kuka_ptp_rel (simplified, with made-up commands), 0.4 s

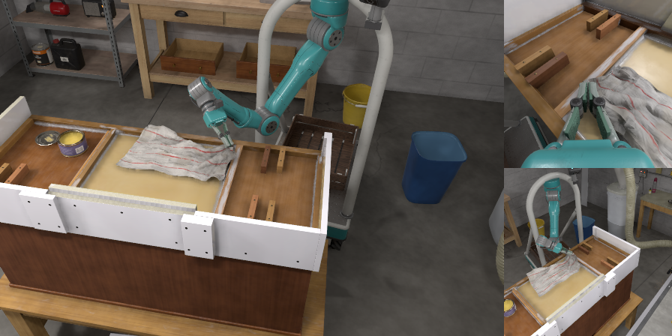R joints 39 35 102 67 -112 132, 887 -217 1053, 54 66 -52, 78 -63 0, 1. Camera 2028 219 2016, -72 -22 -66, -31 95 2

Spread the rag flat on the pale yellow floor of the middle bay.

PTP_REL {A1 5.07, A2 -8.66, A3 12.87, A4 5.45, A5 0.60, A6 5.00}
GRIP(0.0)
